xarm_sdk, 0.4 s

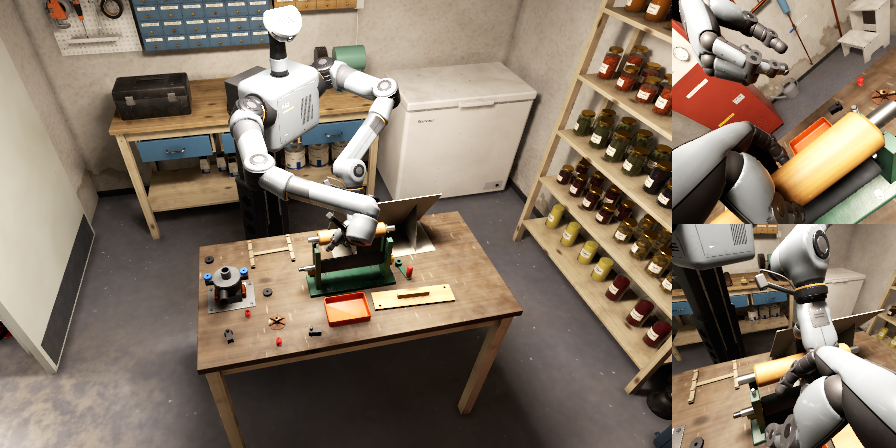R 532 -326 324, -50 -23 -83, -22 97 -14, 19, tips 17 22 123, 26 71 125, 6 44 75, -13 40 66. L 507 -181 250, -10 11 -99, -74 66 15, 42, tips 17 -17 124, 26 -76 125, 6 -76 124, -15 -76 121. Base. Camera 1120 -1127 1288, -44 61 -66, 81 59 1
right.set_servo_cartesian([532.1, -325.8, 323.9, -170.4, -32.5, -172.5])
right.set_gripper_position(170)
right.move_thumb(16.9, 21.6, 123.1)
right.move_index(25.7, 71.0, 125.3)
right.move_middle(5.6, 43.6, 74.9)
right.move_ring(-13.1, 40.0, 66.2)
left.set_servo_cartesian([506.5, -180.8, 250.4, 171.6, 0.9, -131.8])
left.set_gripper_position(376)
left.move_thumb(17.1, -17.3, 123.5)
left.move_index(26.2, -76.1, 124.8)
left.move_middle(5.6, -76.4, 124.4)
left.move_ring(-15.2, -76.1, 121.0)
base.move(0.0, 0.0, 0.0)

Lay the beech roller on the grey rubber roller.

right.set_servo_cartesian([531.5, -325.5, 324.3, -170.4, -32.6, -172.6])
right.set_gripper_position(171)
right.move_thumb(16.8, 21.6, 123.1)
right.move_index(25.9, 70.9, 125.3)
right.move_middle(5.6, 43.6, 75.0)
right.move_ring(-13.2, 40.0, 66.3)
left.set_servo_cartesian([510.2, -182.8, 234.7, 171.6, 1.0, -131.8])
left.set_gripper_position(244)
left.move_thumb(22.5, -64.0, 104.3)
left.move_index(24.2, -48.1, 116.8)
left.move_middle(5.6, -59.7, 118.7)
left.move_ring(-15.2, -69.2, 119.9)
